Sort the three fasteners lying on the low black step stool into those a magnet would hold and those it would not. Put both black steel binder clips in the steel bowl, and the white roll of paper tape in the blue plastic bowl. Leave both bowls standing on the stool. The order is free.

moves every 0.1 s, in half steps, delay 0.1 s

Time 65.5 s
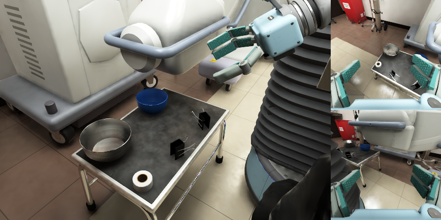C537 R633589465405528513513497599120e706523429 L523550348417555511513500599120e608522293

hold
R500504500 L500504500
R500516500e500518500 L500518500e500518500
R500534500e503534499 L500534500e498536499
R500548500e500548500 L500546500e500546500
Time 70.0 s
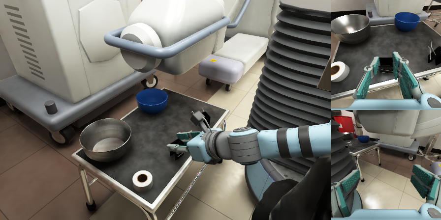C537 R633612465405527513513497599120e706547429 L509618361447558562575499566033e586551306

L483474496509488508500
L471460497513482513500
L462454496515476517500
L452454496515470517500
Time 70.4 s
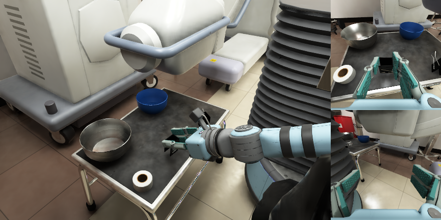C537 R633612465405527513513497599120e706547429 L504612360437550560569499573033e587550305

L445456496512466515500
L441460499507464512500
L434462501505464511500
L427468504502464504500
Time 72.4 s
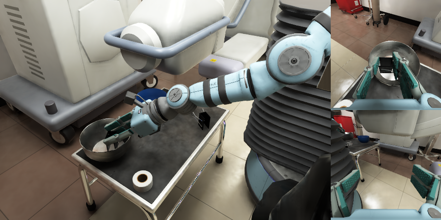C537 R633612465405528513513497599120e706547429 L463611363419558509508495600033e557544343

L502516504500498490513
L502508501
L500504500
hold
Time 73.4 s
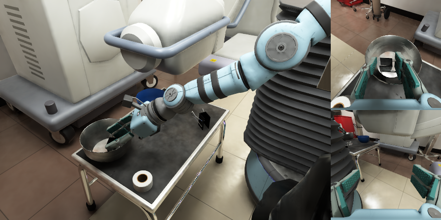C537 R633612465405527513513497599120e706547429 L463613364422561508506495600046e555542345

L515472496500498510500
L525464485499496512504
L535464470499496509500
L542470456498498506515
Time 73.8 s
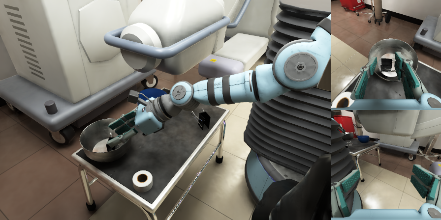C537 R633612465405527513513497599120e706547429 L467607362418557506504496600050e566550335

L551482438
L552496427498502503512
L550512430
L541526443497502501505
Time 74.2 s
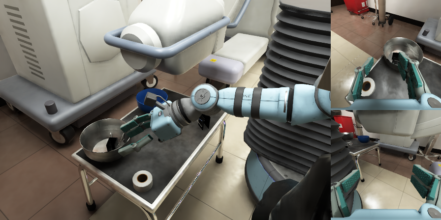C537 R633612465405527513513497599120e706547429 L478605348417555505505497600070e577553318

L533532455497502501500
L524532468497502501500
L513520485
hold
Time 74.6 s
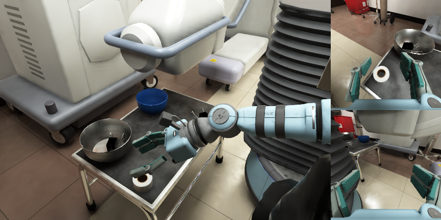C537 R633612465405527513513497599120e706547429 L484610340417555506506498600074e581552313

hold
hold
L502518497498502499500
L504536491
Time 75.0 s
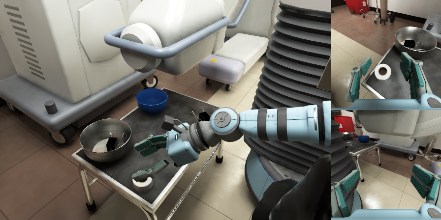C537 R633612465405527513513497599120e706547429 L484612339417555506506499600074e581552313

L505542489498502499500
L507540490498502496500
L507532493499502494500
L505524496501502496470
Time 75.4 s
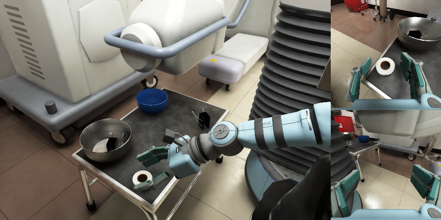C537 R633612465405528513513497599120e706547429 L486621337418557507509500600074e579553317

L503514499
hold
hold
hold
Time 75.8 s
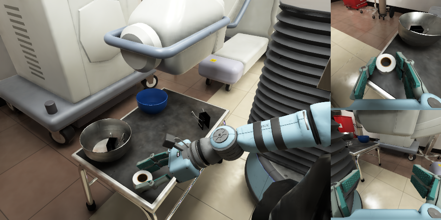C537 R633612465405527513513497599120e706547429 L486623337419558508509500600050e578553318

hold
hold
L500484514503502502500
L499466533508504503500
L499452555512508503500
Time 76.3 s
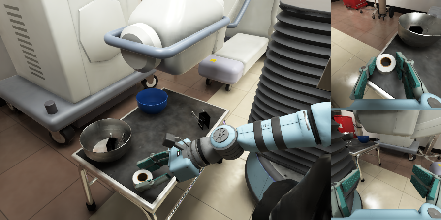C537 R633612465405527513513497599120e706547429 L486621339418557509510498600050e580553317

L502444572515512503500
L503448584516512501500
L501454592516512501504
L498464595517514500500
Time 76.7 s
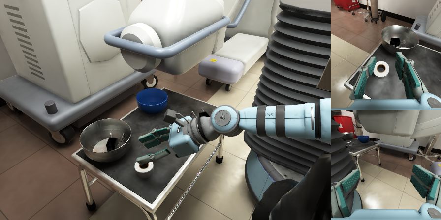C537 R633612465405527513513497599120e706547429 L487610355419555520517488598045e582554318

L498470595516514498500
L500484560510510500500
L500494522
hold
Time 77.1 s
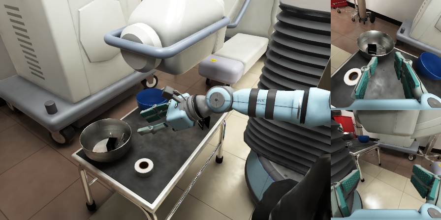C537 R633612465405527513513497599120e706547429 L487605370421553531524480595044e582555324

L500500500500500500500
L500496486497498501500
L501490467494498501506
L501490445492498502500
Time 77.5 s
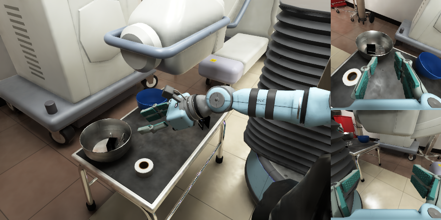C537 R633612465405527513513497599120e706547429 L487604368421553530523481595045e582555321

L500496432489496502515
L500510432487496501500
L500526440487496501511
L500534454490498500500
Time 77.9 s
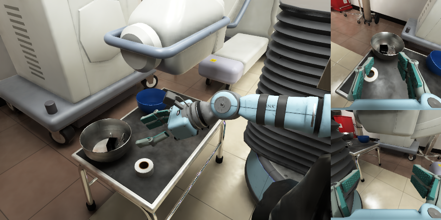C537 R633612465405527513513497599120e706547429 L487605355420555524522489597064e582553313

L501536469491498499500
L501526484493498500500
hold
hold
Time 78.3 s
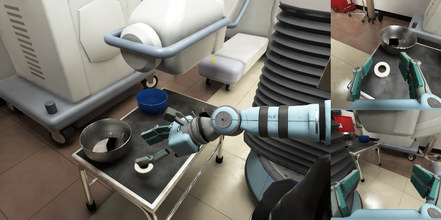C537 R633612465405527513513497599120e706547429 L487611349419556520521495598069e582553314

hold
L500500500
L498506499500500500505
L496522495496500499500
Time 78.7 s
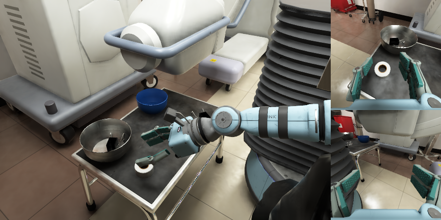C537 R633612465405527513513497599120e706547429 L487611349419556520520495598069e582553314

L496536492493498500500
L497544491494498498500
L497540493495500497500
L499532497495500497500
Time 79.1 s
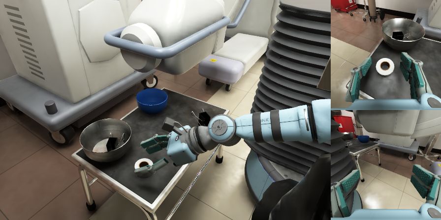C537 R633612465405528513513497599120e706547429 L486619348420557517520498598074e580554318

L503522499498500496468
L501512498
L500504500498500499500
L500502500
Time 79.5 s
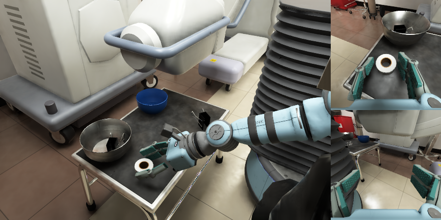C537 R633612465405527513513497599120e706547429 L486623347421559517520500598053e577554322

hold
hold
hold
L500502500500500500490
hold
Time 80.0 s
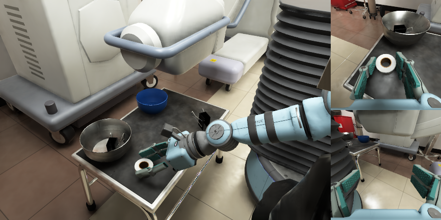C537 R633612465405527513513497599120e706547429 L486623347421558516520500598050e577554322

hold
L500484514504500501500
L501464534508502503500
L501450556511506502500
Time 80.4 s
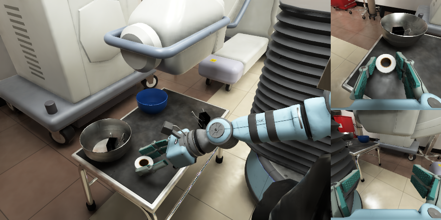C537 R633612465405528513513497599120e706547429 L486621350420558518520498598050e578554322

L502444572515508503500
L501448585518508502500
L502456593519510501500
L502464598518510498500
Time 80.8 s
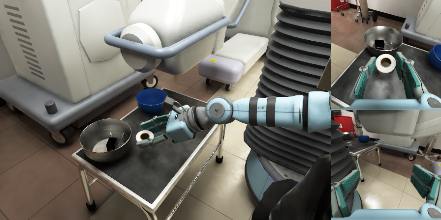C537 R633612465405527513513497599120e706547429 L487610365421555527525488596050e581555322

L499470601517512500500
L499476601517512500500
L499482601516512501500
L499490601515514503500
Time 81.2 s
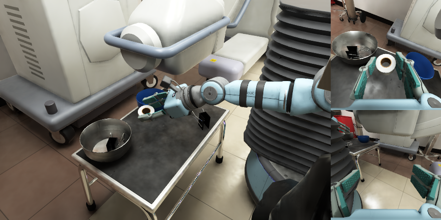C537 R633612465405528513513497599120e706547429 L487604390424550541533475591050e579556336

L499496601512512503500
L501502592506512502500
L501508578501510503500
L500516560496508499500
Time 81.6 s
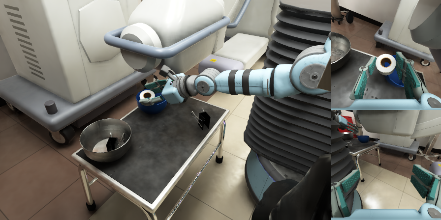C537 R633612465405528513513497599120e706547429 L486604409426546550541472587050e575553350

L501518544494508498500
L502512526
L502504508498502499500
hold
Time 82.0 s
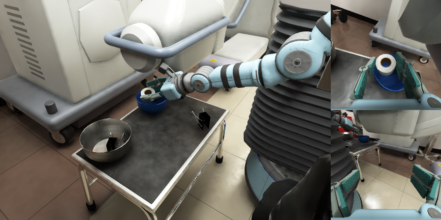C537 R633612465405528513513497599120e706547429 L487607415428548551544474586050e571550356

hold
L498510513493504500500
L499520526487506501500
L503528528483508496500
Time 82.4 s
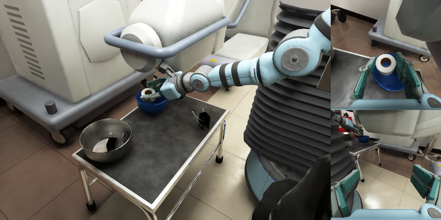C537 R633612465405527513513497599120e706547429 L487608417429549551546477586050e570549357

L508530520481508489500
L512526511478508485500
L514520505479506488500
L512514501484504492500
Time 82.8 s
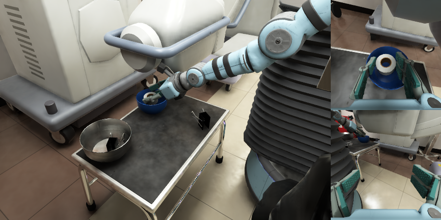C537 R633612465405527513513497599120e706547429 L489614421437562546550487586050e563542366

L507508500489500495510
L504504501495500497500
hold
hold
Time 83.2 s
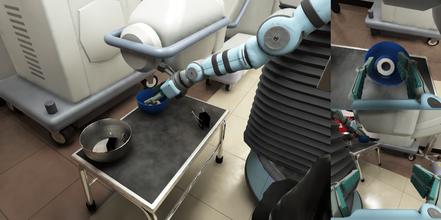C537 R633612465405527513513497599120e706547429 L490615421438566543550490586060e563541367

hold
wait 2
L498498499503502507500
L498496499508504517500
L499490497513510523500
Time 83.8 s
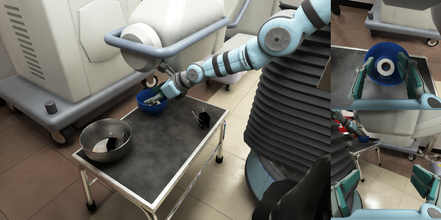C537 R633612465405527513513497599120e706547429 L490615420435561546552491585060e564542366

L505484496518514527500
L509478490518518527500
L518474483516522523500
L528474480513524516500
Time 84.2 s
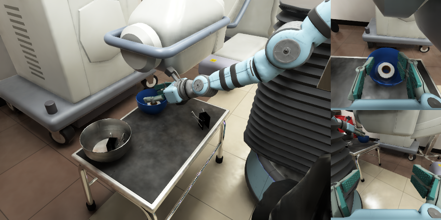C537 R633612465405527513513497599120e706547429 L491612419432545558562491578060e567546361

L535476477509522511497
L541478475504522508500
L547478474499522504497
L555478469496522502500
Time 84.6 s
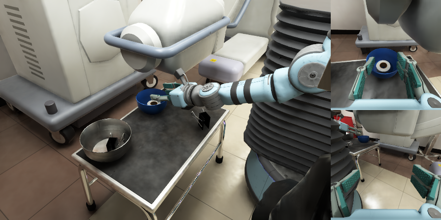C537 R633612465405527513513497599120e706547429 L499608414440537571574492567056e575554348

L564480466493524500500
L576482462489524495500
L585486456487524494496
L582494457488522497500
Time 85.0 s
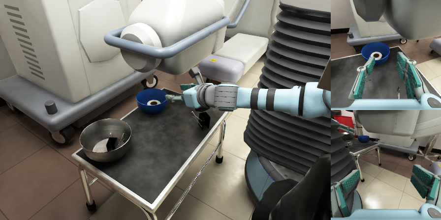C537 R633612465405527513513497599120e706547429 L516604404455546577585495552052e589558329

L576502459489520498500
L558512467492516497500
L544516474494512498500
L522510486
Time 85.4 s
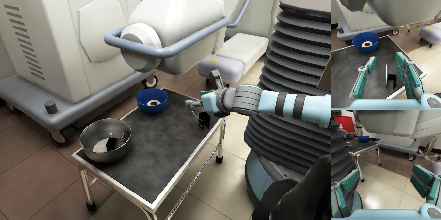C537 R633612465405527513513497599120e706547429 L529606397465552578590497543052e596557319

hold
hold
hold
L513512495498504499500
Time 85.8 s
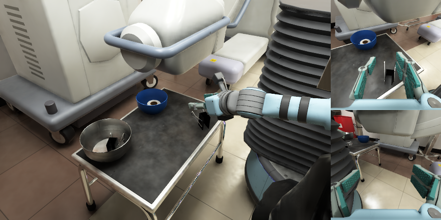C537 R633612465405527513513497599120e706547429 L530607396466552578591497542052e596557319

L526526486494506498500
L525534481492506497500
L516536480491506499500
L510532482490506500500
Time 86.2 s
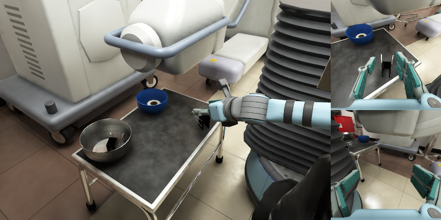C537 R633612465405527513513497599120e706547429 L534612393469556577592498538052e598557318

L503524488493504500464
L502514494
L501506496
L501502498
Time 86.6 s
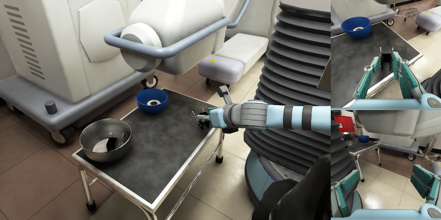C537 R633612465405527513513497599120e706547429 L535616391471558576593500536028e597557318

hold
L500504500497500501500
hold
hold
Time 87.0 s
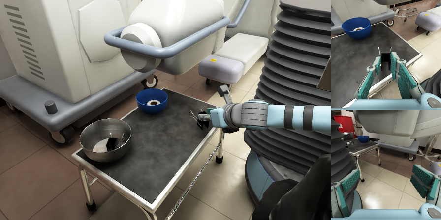C537 R633612465405527513513497599120e706547429 L535616391471559576593500536025e597557317

L484488492498498503500
L466468482498494506500
L449446472499492509500
L437438465499488512500
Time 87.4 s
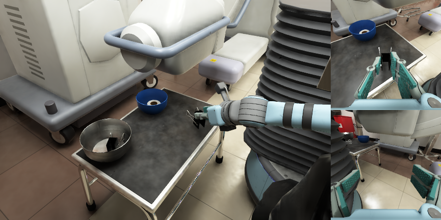C537 R633612465405527513513497599120e706547429 L528610387466559574592504539024e595555313

L425440461497486512500
L417446458495486514500
L414452456495486514500
L412460455495484514500
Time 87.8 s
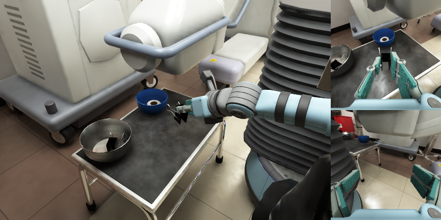C537 R633612465405527513513497599120e706547429 L513599379456558569588512546024e588552307

L408466454495482511500
L403470454493482510500
L403478454492480512500
L402484453492478512500
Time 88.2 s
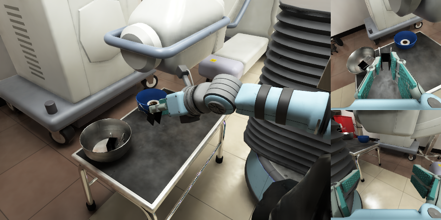C537 R633612465405527513513497599120e706547429 L491592369443556560580521556024e574546304

L399494456493476507500
L402506460492476504500
L410518468493474503500
L424526477494474501500
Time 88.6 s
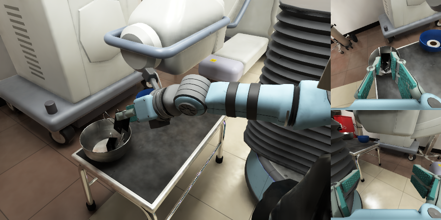C537 R633612465405528513513497599120e706547429 L470593361432556547569526567024e564544313

L442530485494478498500
L462528491495484497500
L481516497498490496500
L493506500
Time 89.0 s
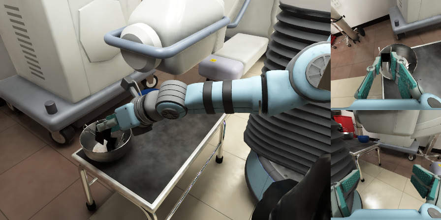C537 R633612465405528513513497599120e706547429 L462597359428558538562527574024e558543322

hold
hold
L489508502499498502500
L479518505496494502500
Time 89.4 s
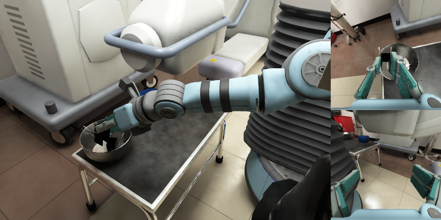C537 R633612465405527513513497599120e706547429 L461599359428559537561527575024e556543325

L484530506495490497500
L492536504496490492500
L498532503498490489500
L501526503502488487500
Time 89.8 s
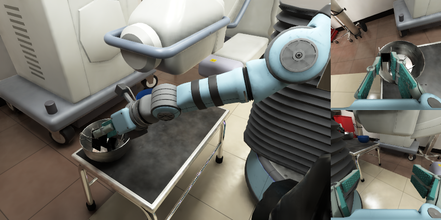C537 R633612465405527513513497599120e706547429 L458605360428562531557527578024e551539334

L500518500503490488500
L500510500501492491512
hold
L500502500
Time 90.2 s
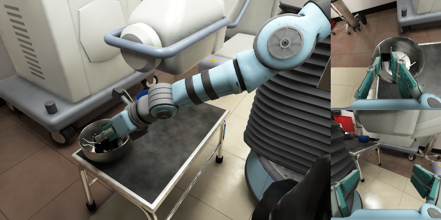C537 R633612465405527513513497599120e706547429 L459608360431567527553522582034e549537338

hold
hold
hold
hold
L499490497503502499500
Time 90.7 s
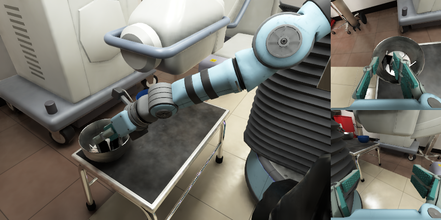C537 R633612465405527513513497599120e706547429 L459608360431567527553522582037e548536338

L500478493504504501500
L509464490504506501500
L519452489503506499515
L529444489
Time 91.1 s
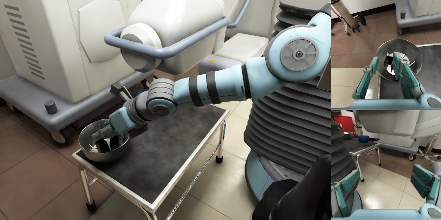C537 R633612465405527513513497599120e706547429 L460601358432566531556520580037e554541328

L536438490501502498540
L539438492501502498540
L538444494500500500540
L534452496498500499537
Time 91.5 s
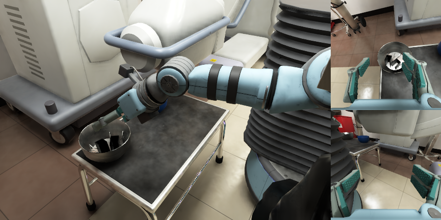C537 R633612465405527513513497599120e706547429 L468588356432567531556520580102e562543313

L526464498
L514478497
hold
L500500500500500500500
